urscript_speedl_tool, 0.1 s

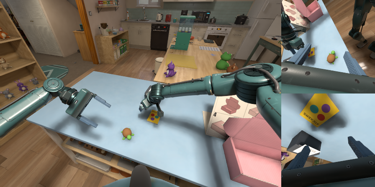R 46 479 485, -13 85 50, -81 20 -55, 102. L -166 369 311, 81 54 -22, -56 61 -56, 88. Base. Head 0 39. Camera 583, 0 63 78, 100 0 0

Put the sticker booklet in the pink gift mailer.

speedl(in_tool([0.072, -0.059, 0.051, 0.11, 0.78, 1.41]), a=5) # right
rq_move(19) # right
speedl(in_tool([-0.101, -0.018, 0.290, -1.13, -0.48, -0.22]), a=5) # left
rq_move(51) # left
set_base([0.000, 0.000, 0.00])
set_head([0.00, 0.00])
